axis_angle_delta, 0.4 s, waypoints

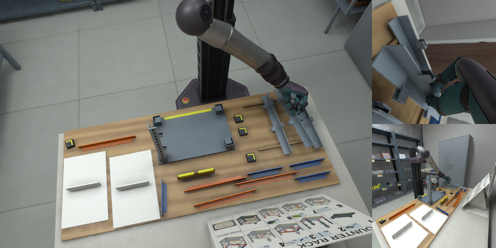R 476 174 69, 64 0 -76, 1 100 0, 0, tips 14 38 124, 23 50 125, 6 54 125, -10 40 63, -21 39 57. Base. Camera 935 -293 992, -47 4 -88, 19 98 -5

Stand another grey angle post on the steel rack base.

position: 0.0 0.0 0.6; rotation: -0.05 0.75 0.66 0.6; thumb: 0.2 0.9 -0.3; index: 0.0 0.1 -0.1; middle: 0.0 -0.2 -0.1; ring: 0.0 0.0 -0.4; little: 0.1 0.0 -0.3
base: 0.0 0.0 0.0
